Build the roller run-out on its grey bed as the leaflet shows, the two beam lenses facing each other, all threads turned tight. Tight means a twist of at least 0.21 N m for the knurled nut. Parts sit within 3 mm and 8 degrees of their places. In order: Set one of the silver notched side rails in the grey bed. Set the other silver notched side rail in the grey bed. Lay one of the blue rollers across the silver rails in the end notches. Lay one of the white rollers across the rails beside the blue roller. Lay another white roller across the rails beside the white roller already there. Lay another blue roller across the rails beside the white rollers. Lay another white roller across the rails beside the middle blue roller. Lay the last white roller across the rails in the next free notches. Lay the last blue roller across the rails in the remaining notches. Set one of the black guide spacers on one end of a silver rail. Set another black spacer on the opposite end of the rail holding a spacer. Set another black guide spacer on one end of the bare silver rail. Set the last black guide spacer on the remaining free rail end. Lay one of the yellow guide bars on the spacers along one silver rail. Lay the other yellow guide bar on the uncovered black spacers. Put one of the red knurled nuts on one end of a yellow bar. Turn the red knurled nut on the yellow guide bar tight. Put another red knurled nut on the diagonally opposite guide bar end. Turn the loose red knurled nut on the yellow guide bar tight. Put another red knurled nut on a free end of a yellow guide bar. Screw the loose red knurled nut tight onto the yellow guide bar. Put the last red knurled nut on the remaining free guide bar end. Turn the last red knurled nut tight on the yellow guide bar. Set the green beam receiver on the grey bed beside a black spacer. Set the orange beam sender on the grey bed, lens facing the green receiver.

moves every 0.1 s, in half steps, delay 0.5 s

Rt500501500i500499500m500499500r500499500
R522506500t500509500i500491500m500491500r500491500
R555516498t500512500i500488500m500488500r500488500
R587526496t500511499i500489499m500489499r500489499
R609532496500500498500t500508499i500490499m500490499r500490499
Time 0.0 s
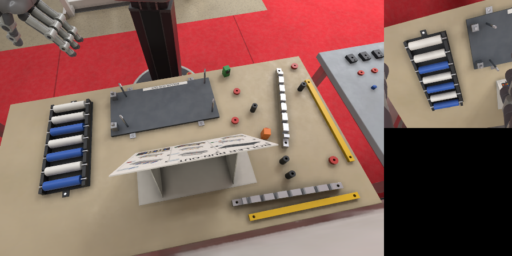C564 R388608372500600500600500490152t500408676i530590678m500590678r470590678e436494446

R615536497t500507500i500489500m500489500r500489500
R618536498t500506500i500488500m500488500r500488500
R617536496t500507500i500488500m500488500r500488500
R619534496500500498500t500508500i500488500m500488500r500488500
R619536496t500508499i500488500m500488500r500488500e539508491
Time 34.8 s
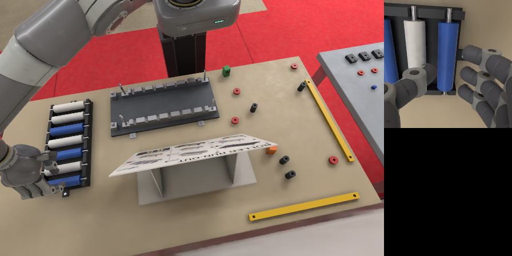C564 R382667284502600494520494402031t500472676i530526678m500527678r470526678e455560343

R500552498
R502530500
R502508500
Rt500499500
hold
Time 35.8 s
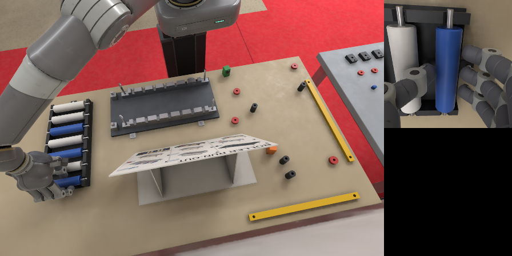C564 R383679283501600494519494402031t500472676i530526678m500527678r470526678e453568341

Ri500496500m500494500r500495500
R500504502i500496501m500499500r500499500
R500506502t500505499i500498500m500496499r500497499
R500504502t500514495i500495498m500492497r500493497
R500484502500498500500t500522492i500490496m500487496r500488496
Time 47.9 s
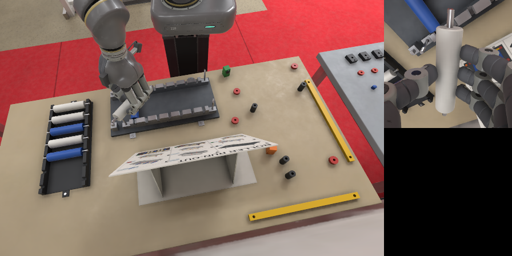C564 R445638341490599489588504453024t500475675i530522678m500522678r470522678e489493398

B482501464
B474501449
R497498505 B470502441
B468502436
B469502438
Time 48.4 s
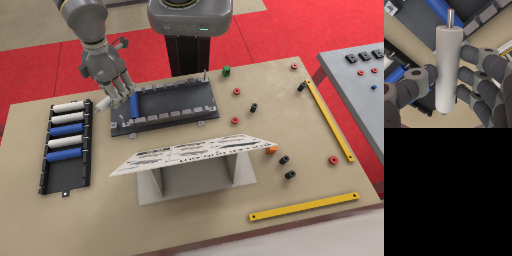C564 R433638346489599490582504443024t500475675i530522678m500522678r470522678e484493399

B471501445
B477501455
B485501469
R500500496 B494500487
R501502495
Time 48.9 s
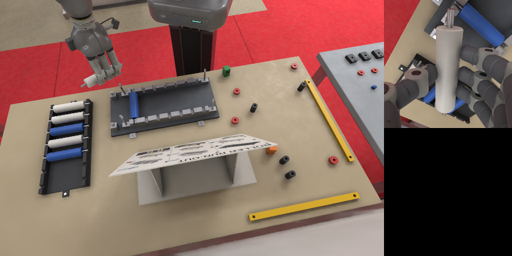C564 R418638373487599493569504428024t500475675i530522678m500522678r470522678e478493414

hold
hold
hold
hold
hold
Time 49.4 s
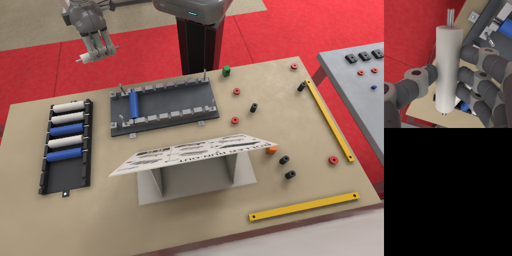C564 R410638395486599494558503419024t500475675i530522678m500522678r470522678e476493427

R526516480504480502500
R551534461506458506500
R571550443509444508500
R582556434511436510500
R587560431513430511500
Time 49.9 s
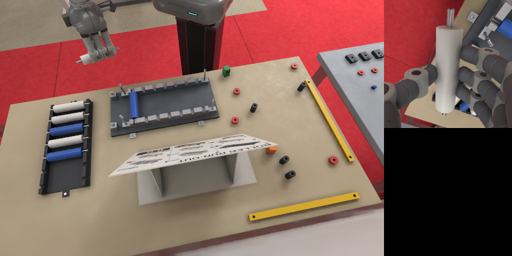C564 R411638394486599495559504419024t500475675i530522678m500522678r470522678e476493426

R589558430513430511500
R585560432512432509500
R578560439514436508500t500521492m500487495
R557556455512446505500
R535548473506462503500
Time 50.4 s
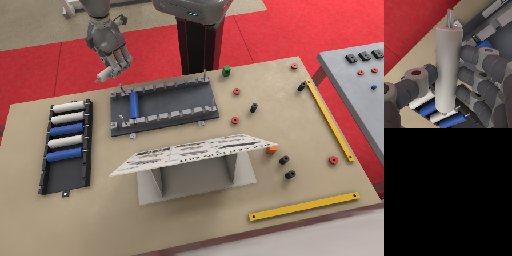C564 R425648382483598495585513449024t500475675i530522678m500522678r470522678e479496417

R515528489504480502500
hold
hold
hold
R498500501
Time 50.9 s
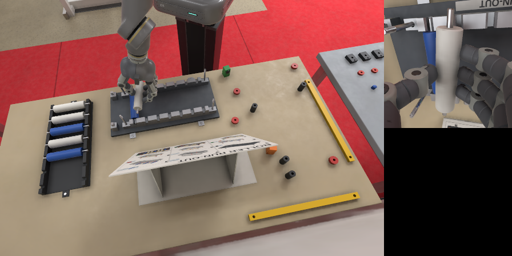C564 R446665365477597496597524509024t500475675i530522678m500522678r470522678e490507396

hold
R500506500497500499500
R501518502497498499500
R501526502
R502524499
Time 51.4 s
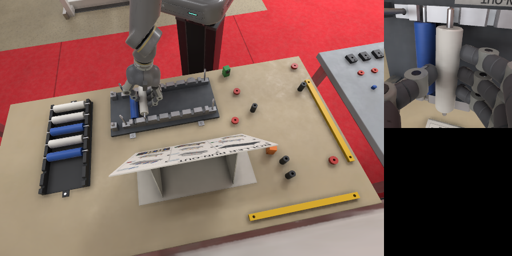C564 R448669364476597496595524518024t500475675i530522678m500522678r470522678e492510393

R500520500
R500518500
R500514500
hold
hold
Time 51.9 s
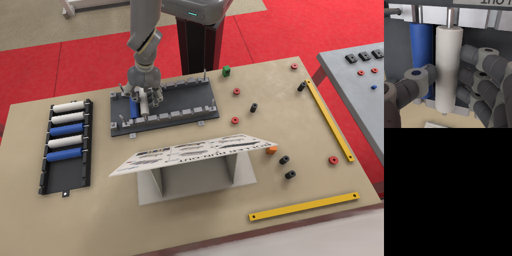C564 R448672364476597494595524519024t500475675i530522678m500522678r470522678e491512390

hold
Rt500516495i500491498m500490497r500491497
R500504500t500505498i500497499m500497499r500497499
R500502500t500499500i500501500m500501500r500501500
Rt500498500i500502500m500502500r500502500
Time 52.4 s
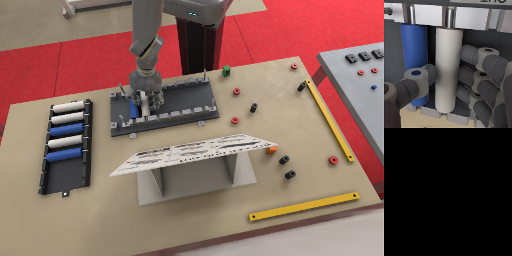C564 R448676364476597494595524519024t500475675i530522678m500522678r470522678e490515386

R498498501
R498492501
R498468501499504498500
R493444500496512498500
R470438497494526494500i500501500m500502500r500502500e479458552
R443446489492540491500e456468544
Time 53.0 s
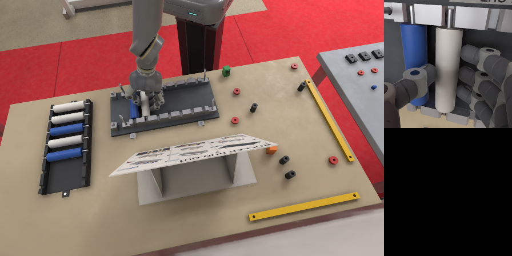C564 R448676364476597494595524519027t500474675i530524678m500524678r470524678e490515387

R414466480490552487500t500499501i500502500e434488522
R396484480490558487500i500501500
R387498480490560487500
R383506478490562487500
R381510479490562487500
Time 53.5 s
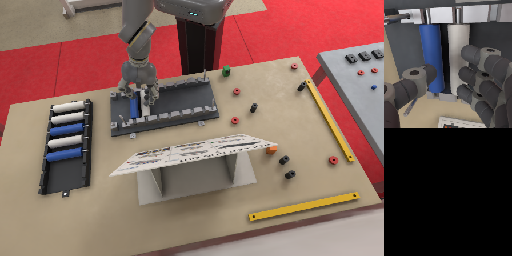C564 R444664363478597494598522504029t500473675i530525678m500525678r470525678e488508395

R383512478490562487500
R383510478492562486500e433552472
R383510478495562487500
R386510479496560489500
R391510480497558488500
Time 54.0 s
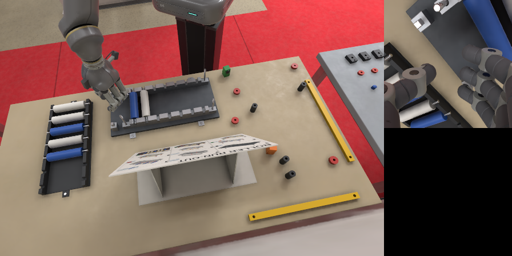C564 R414662358488599495585508449031t500472676i530526678m500526678r470526678e468510396

R409508483498548489500
R430506487499536494500
R461502493498520497500
hold
hold
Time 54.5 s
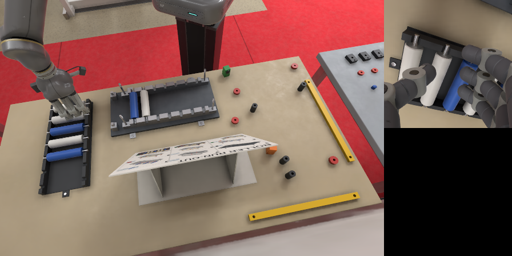C564 R382665351498600494542496409031t500472676i530526678m500526678r470526678e449525388

hold
hold
hold
R501526502
R502554503
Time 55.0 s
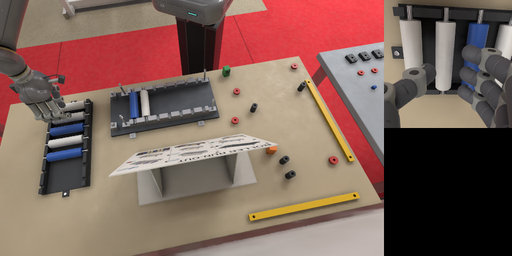C564 R370666349502600494519494402031t500472676i530526678m500526678r470526678e439537386

R501564502e486536485
R500552500e490532487
R501530502
hold
Rt500499500
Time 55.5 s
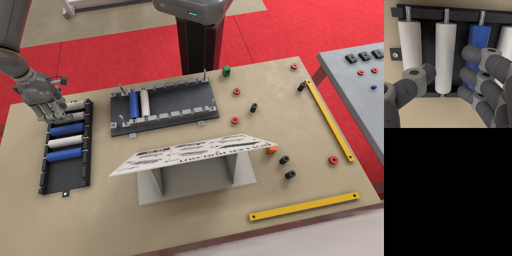C564 R370670350502600494520494402031t500472676i530526678m500526678r470526678e439537385

Rr500502500
Rt500498500i500501500
Ri500499500m500500501r500500501
R500502500t500499500i500496500m500496500r500497500
R500504500m500495500r500496500
